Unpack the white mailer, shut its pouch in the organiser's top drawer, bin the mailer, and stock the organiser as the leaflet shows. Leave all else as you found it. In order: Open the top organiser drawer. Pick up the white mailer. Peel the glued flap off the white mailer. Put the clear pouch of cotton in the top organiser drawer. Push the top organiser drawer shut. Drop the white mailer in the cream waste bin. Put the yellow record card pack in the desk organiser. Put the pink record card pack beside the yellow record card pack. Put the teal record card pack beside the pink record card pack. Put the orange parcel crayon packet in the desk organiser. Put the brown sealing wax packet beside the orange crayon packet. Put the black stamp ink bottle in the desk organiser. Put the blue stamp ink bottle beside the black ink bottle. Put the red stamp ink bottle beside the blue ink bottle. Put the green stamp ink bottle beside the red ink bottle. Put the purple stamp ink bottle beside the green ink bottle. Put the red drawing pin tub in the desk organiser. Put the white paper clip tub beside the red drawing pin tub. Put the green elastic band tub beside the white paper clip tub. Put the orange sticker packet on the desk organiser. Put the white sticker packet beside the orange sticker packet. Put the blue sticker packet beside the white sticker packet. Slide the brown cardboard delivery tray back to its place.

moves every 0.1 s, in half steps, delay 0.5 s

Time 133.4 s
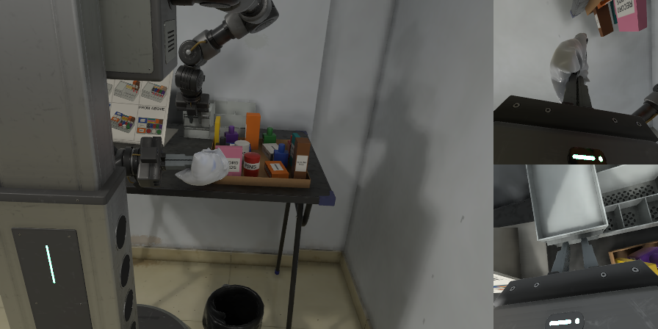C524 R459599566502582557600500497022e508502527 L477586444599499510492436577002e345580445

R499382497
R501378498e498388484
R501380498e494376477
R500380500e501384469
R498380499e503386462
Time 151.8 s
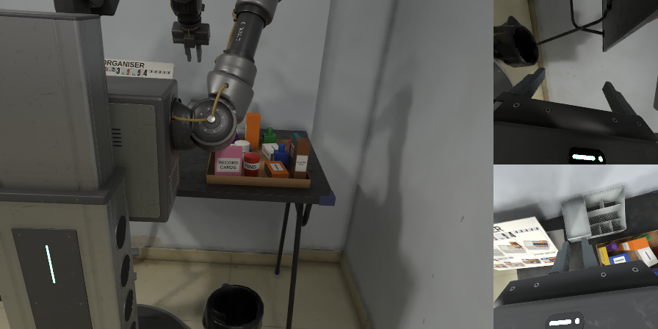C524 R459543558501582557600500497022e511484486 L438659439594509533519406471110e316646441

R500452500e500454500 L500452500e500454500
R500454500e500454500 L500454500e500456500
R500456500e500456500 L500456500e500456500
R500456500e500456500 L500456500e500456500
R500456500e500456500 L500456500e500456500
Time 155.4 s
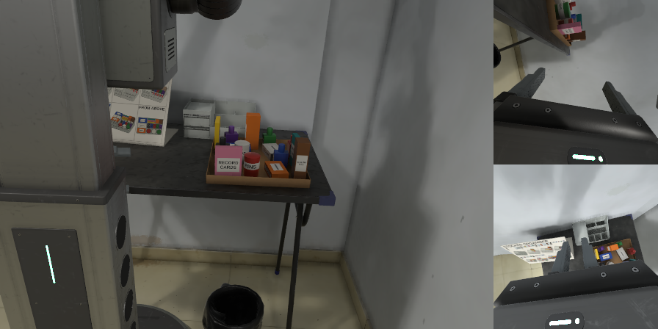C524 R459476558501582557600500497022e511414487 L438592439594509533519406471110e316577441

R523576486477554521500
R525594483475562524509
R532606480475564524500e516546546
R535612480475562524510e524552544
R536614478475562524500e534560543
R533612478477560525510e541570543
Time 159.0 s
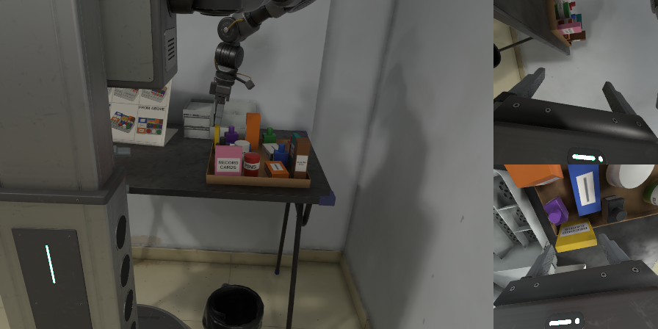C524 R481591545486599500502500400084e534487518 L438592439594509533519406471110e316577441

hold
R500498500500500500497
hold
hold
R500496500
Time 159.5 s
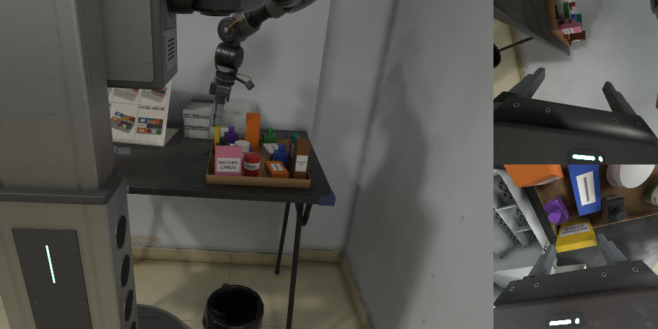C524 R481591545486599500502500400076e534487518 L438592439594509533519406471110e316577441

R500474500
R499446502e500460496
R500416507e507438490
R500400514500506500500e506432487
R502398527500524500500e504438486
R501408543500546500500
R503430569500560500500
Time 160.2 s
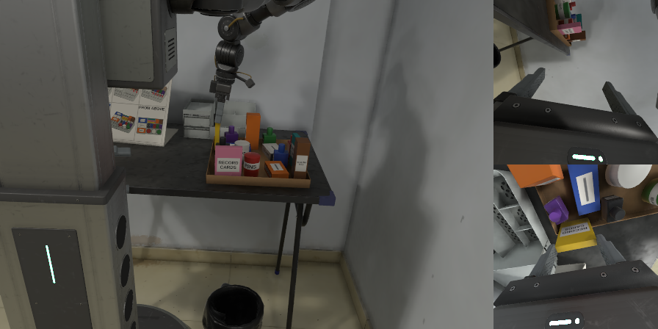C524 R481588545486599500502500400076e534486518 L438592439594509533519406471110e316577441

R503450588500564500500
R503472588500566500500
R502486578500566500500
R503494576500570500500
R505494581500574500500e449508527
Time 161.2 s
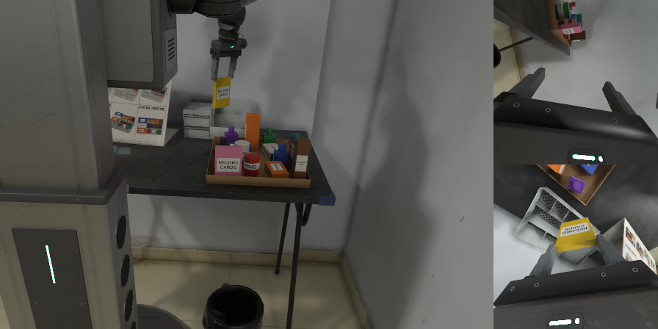C524 R482560572489599509431499428076e528471519 L438592439594509533519406471110e316577441

R504502550501552498500
R504508545501530498500
R503510543
R501508532
R500502514503500499500
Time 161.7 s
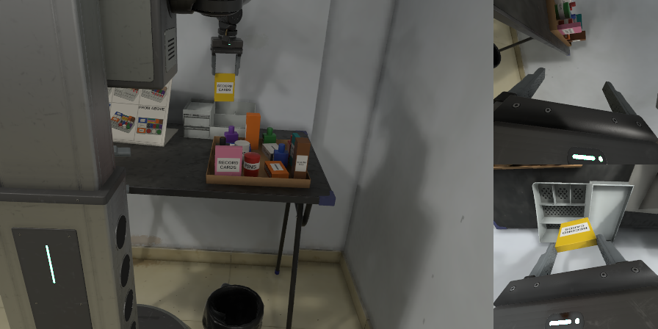C524 R484560592497599513401500484076e510476527 L438592439594509533519406471110e316577441

R501498503
hold
hold
hold
hold
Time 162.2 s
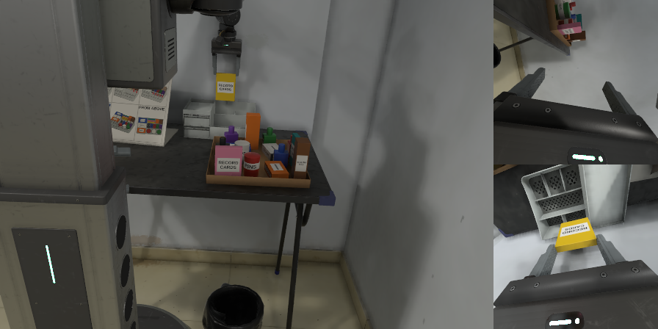C524 R484562602500599513400500503076e490484531 L438592439594509533519406471110e316577441

R499498502
hold
hold
R498500499
hold
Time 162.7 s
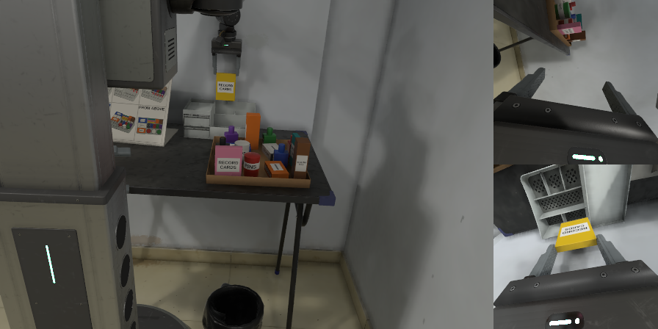C524 R484562602500599514400500503076e490484531 L438592439594509533519406471110e316577441

hold
R501508498
R500516496
R500528496
R501534498
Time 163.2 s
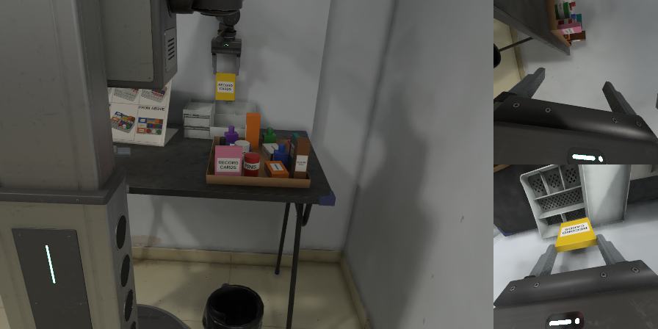C524 R484562602500599514400500503076e490484531 L438592439594509533519406471110e316577441

R496542500
R493546500
R493552500e493530500
R498554499
R500556496
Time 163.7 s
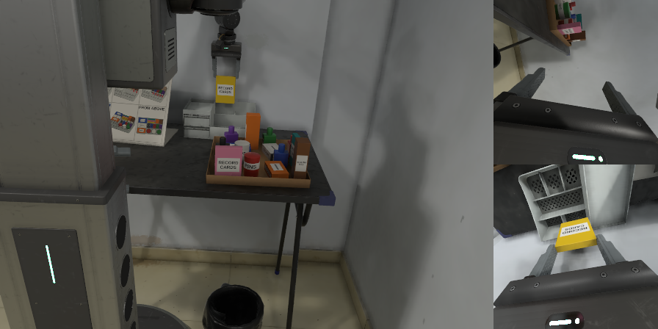C524 R484565602500599514400500503076e491485531 L438592439594509533519406471110e316577441

R503556492
R500552488
R500540488
R500530493
R501520498
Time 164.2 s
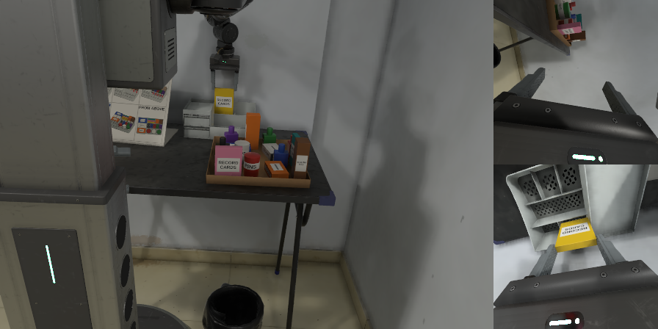C524 R483578601500599514400500503076e489493531 L438592439594509533519406471110e316577441

R498512499
hold
hold
R501498498
hold
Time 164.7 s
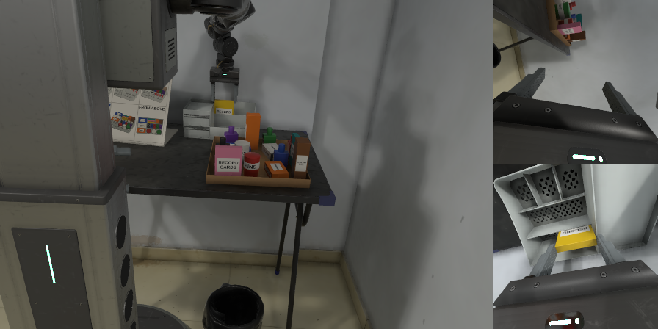C524 R483588599500599514400500503076e491500531 L438592439594509533519406471110e316577441

hold
hold
R500500500500500500509
hold
hold
hold
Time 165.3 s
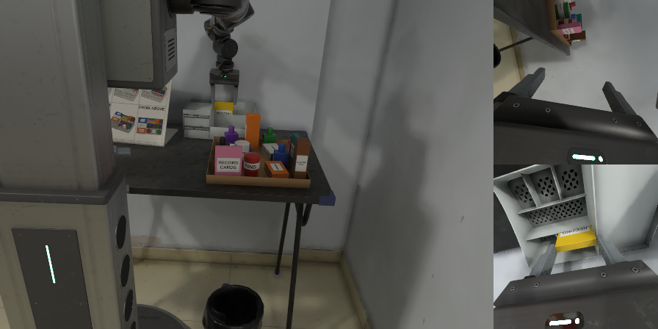C524 R483589599500599514400500503076e491501531 L438592439594509533519406471110e316577441

R501490498500494500500
R499476497500482500500
R500458493501468503500
R498444484501454503500
R501438472500442504500
R502440453500430504500
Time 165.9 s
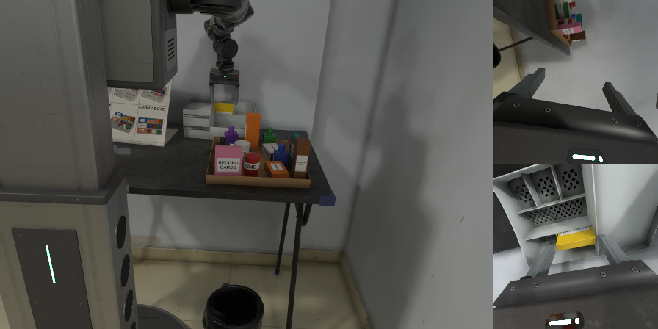C524 R483589599500599514400500503085e490501531 L438592439594509533519406471110e316577441

R502452435498422506500e587430475
R503464421498418506500e586438470
R506480406498418506500
R507492397500420504500
R507500386500418504500
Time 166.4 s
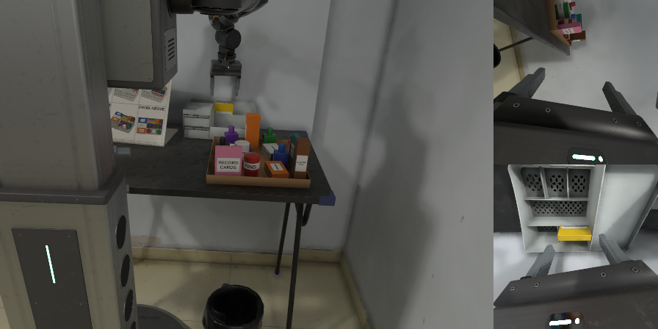C524 R483579597495599514404499473085e502491530 L438592439594509533519406471110e316577441

R508504381498418506500
R508506381498420506503e561494465
R509506379497418505500e555496466
R510506381498418503500
R512506379500418504500e547506468
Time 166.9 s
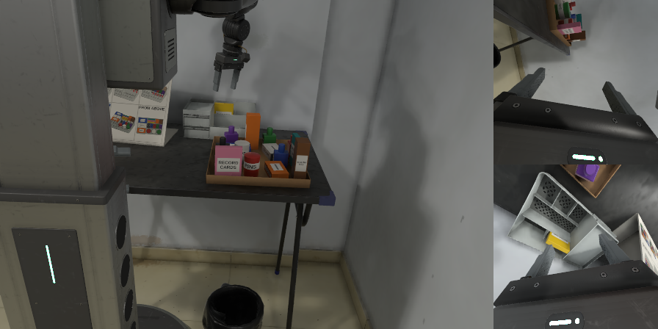C524 R484572577484598506442496419085e523478522 L438592439594509533519406471110e316577441

R512506382500420504500e543510471
R513506380498418506500e533504474
R512506382497420505500e525498480
R512504379498418503500e523510484
R512504382498418503500e520516487
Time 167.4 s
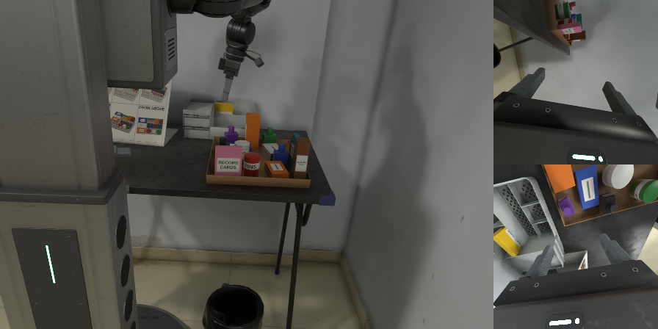C524 R486572548480598493507494400088e538475514 L438592439594509533519406471110e316577441

R514506383500418504500e513512491
R514508390498420506500
R512508401498420506500
R510510414498426503503
R511510428499436502500
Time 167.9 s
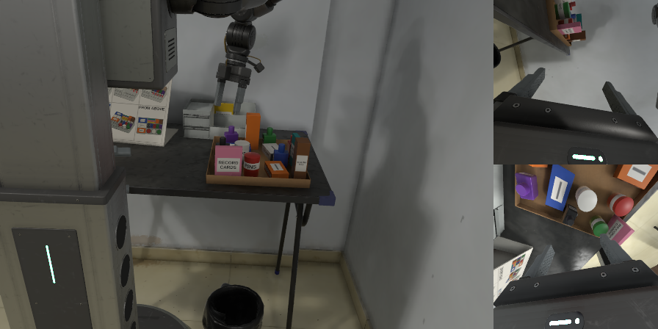C524 R489574519485597481569496428088e547476507 L438592439594509533519406471110e316576441

R507516445499456502500e473500523
R502522456499478502500e457472529
R500524467e429434540
R503516481e438440529
Re465466513
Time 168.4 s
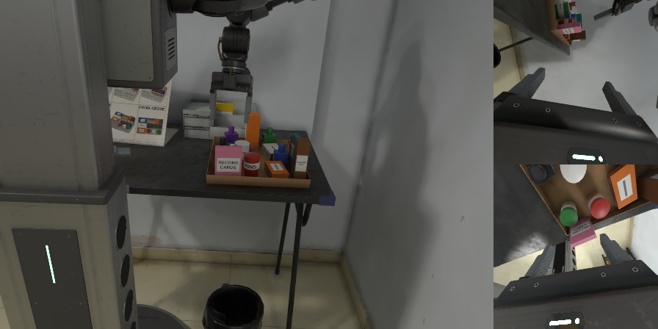C524 R493576493497597475599499488089e547479508 L438592439594509533519406471110e316576441

hold
hold
hold
hold
R497520501e505530503
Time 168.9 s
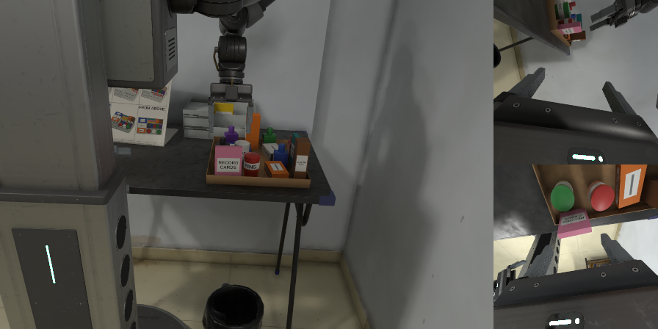C524 R494580483502597474600500508091e535471515 L438592439594509533519406471110e316577441

R497540498e508560505
R498552499500498500500e514576504
R498548499500498500497e514574500
R497530501
R498512499
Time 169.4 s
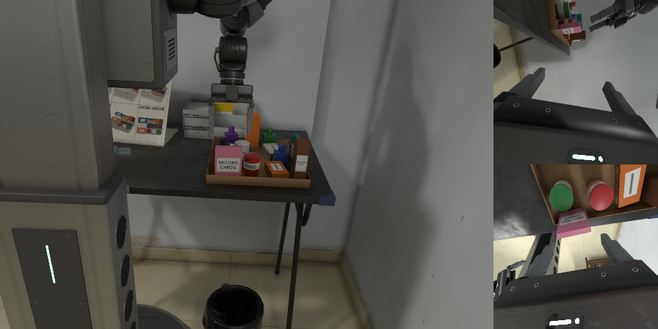C524 R494580483502597474600500508091e535470515 L438592439594509533519406471110e316577441

R500502500503500499497
R500500500
R500500500500500500497
hold
R500500500500500500497
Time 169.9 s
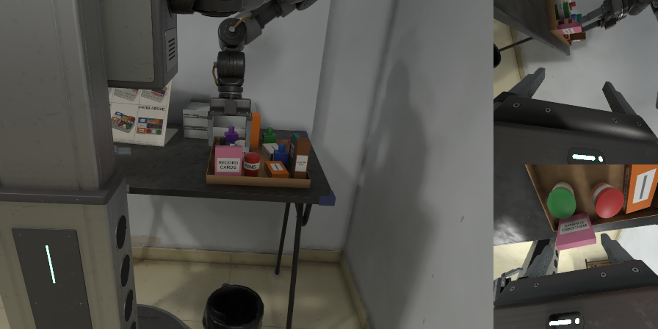C524 R493590482502596473600500509088e537485516 L438592439594509533519406471110e316577441

hold
R498500499500500500497
hold
R500500500500500500497
hold
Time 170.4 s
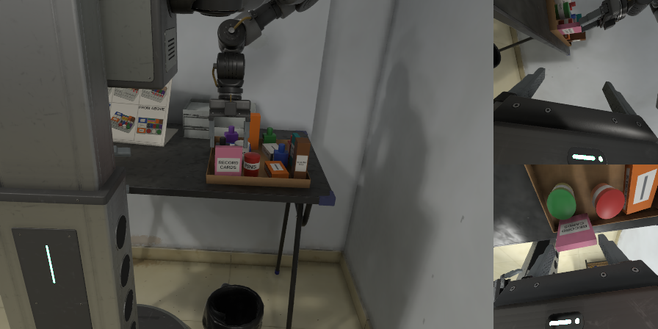C524 R493591482502597474600500509082e537485516 L438592439594509533519406471110e316577441

hold
R500496500500502500500
R498478499500512500500e520488487
R497456501497526501500e538482470
R497430505488544500500e564472449
R497412512478558500500e576474430
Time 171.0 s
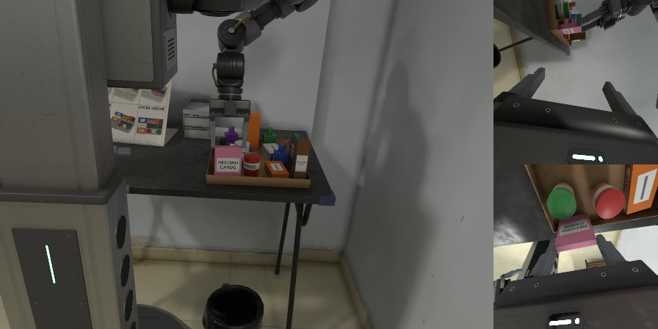C524 R493591482502597474600500509076e537485516 L438592439594509533519406471110e316577441

R496404524476570496500
R494406539480578494500
R489420557489582491500
R487434575496584488500
R488456592501582487500
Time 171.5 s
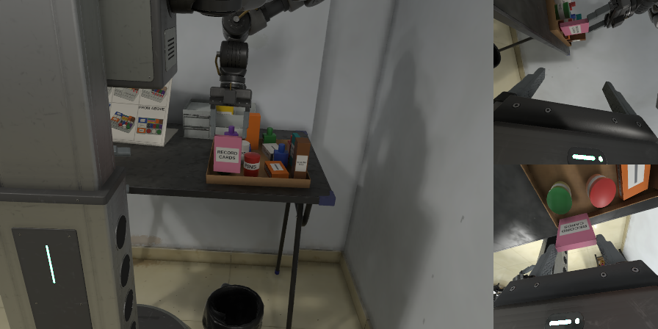C524 R493581483496595470599500488076e544482511 L438592439594509533519406471110e316576441

R490474608506582487500e499480494
R488488618514580490500e493488503
R487496623518578490500e495494508
R489500624519578493500e489500514
R491500625514576497500
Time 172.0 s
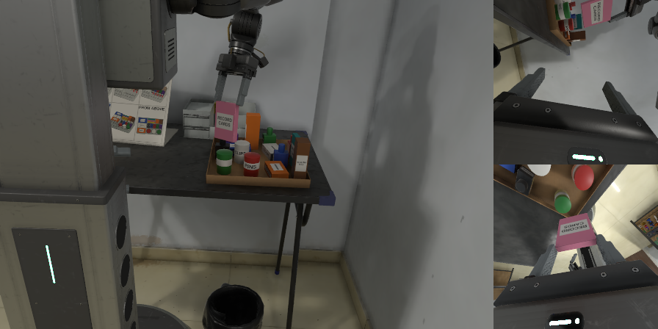C524 R491561496480593468570491429076e557472497 L438592439594509533519406471110e316577441

R491500628508576498500
R490502629504576498500
R490502629503578499500e454504546
R491502628503578499500e448500547
R493500629503578499500
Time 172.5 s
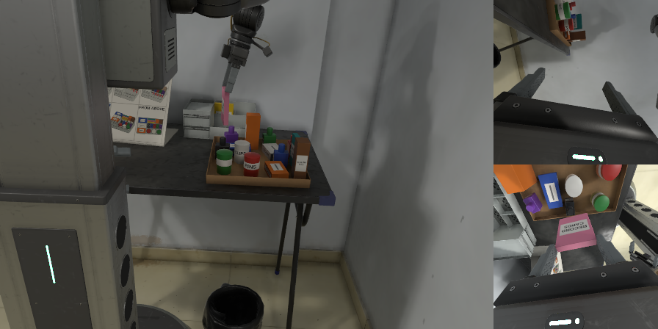C524 R488559525474596495509497400076e555470497 L438592439594509533519406471110e316577441

R493500629501578498500
R494502627500576500500
R494502627500576500500
R495504623501578498500e406516554
R494502615502580497500e392516554
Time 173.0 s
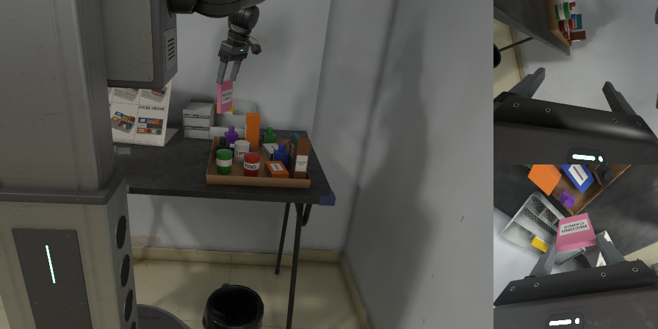C524 R486559556478597513446499416076e546470507 L438592439594509533519406471110e316577441

R496504595502574497500e398520544
R496504576503564499500e405522536
R499510561501540498500
R499512554
R497510534501502498500
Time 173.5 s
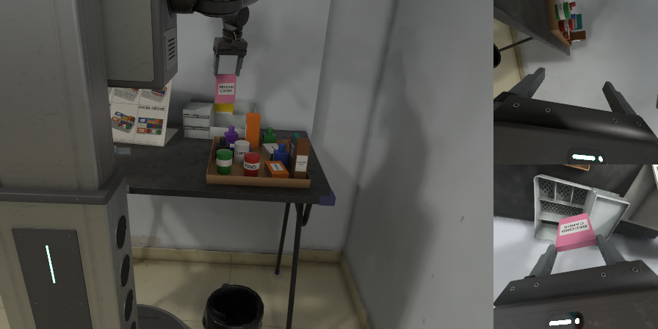C524 R485559587491597523406499466076e527474520 L438592439594509533519406471110e316576441

hold
hold
hold
hold
hold
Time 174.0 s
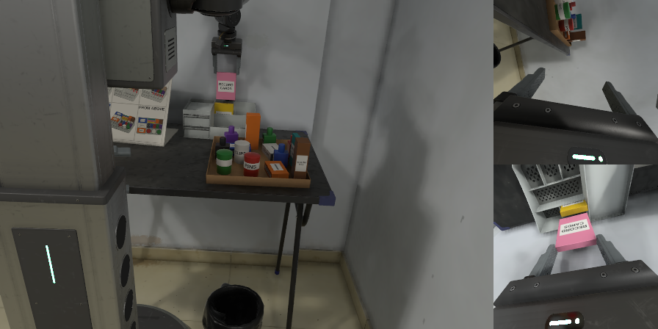C524 R484561604501597525400500503076e503479529 L438592439594509533519406471110e316576441

R500508500502500501500
R500516500502502501500
R501528498
R500534500
R497544501
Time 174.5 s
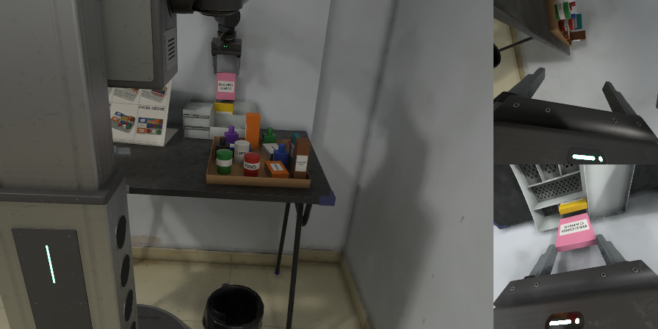C524 R484561605501597526400500503076e501481529 L438592439594509533519406471110e316576441

R494546501
R494552498
R498552499
R500558496
R499556494
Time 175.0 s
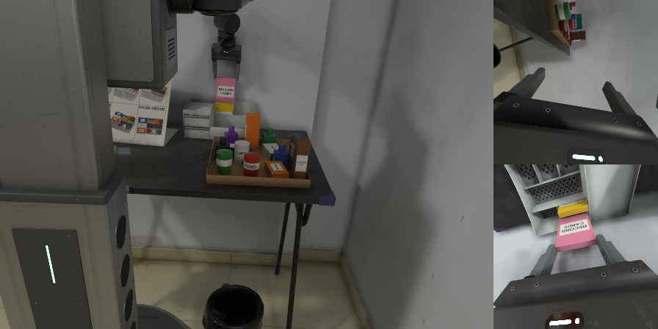C524 R484567605501596526400500504076e502484530 L438592439594509533519406471110e316576441

R500550493
R500540493
R502528494
R500522496
R500510500
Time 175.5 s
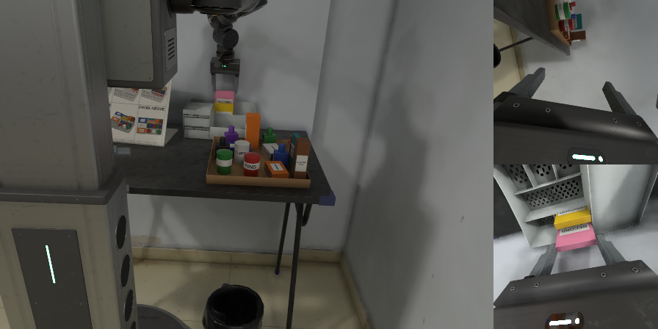C524 R484581604501596526400500504076e500493530 L438592439594509533519406471110e316576441

hold
R500500500
hold
hold
hold
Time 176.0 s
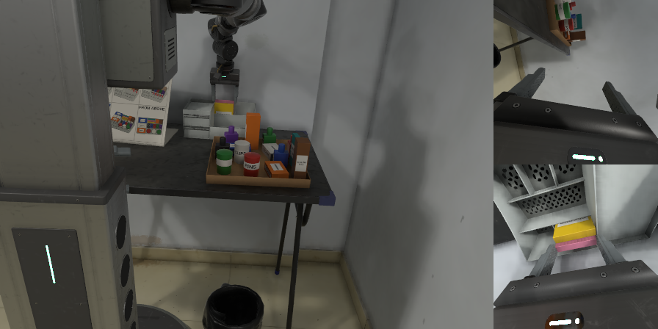C524 R484589603501596526400500504076e500499530 L438592439594509533519406471110e316576441

hold
R501500498
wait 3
R500502500501500498509
hold
hold
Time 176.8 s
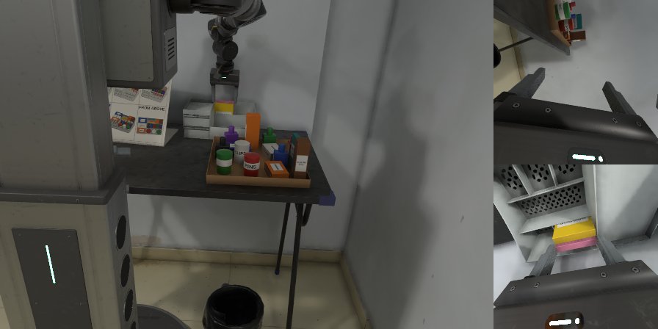C524 R484589603501596526400500504076e500499530 L438592439594509533519406471110e316576441

R500500500
R501496498500498500500
R502474497502488501500
R507450490501476503500e548452493
R522434469502460504500e592430483
R537436443502446504500
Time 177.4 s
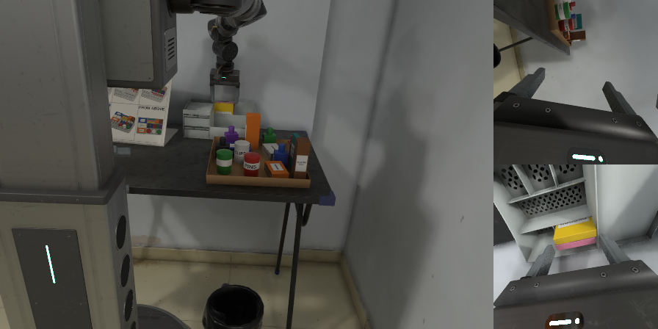C524 R484589603501596527400500504085e500499530 L438592439594509533519406471110e316576441

R554450420504438505500
R564472405503436507500
R570492395503440507500
R568500394503444507500e618486421
R569504392504446505500e605490418
